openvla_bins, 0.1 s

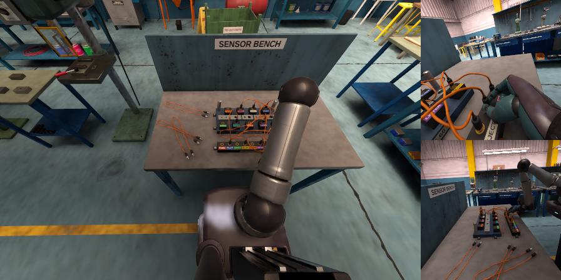R 392 20 831, 8 -34 94, 99 -9 -12, 0, tips 21 37 123, 17 59 126, 7 45 63, -10 43 56, -22 42 51. Base. Head 0 57. Camera 763, 0 -54 -84

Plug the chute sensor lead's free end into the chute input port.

128 128 128 128 128 128 0 128 128 128 128 128 128 128 128 128 128 128 128 128 128 128 128 128 128 128 128
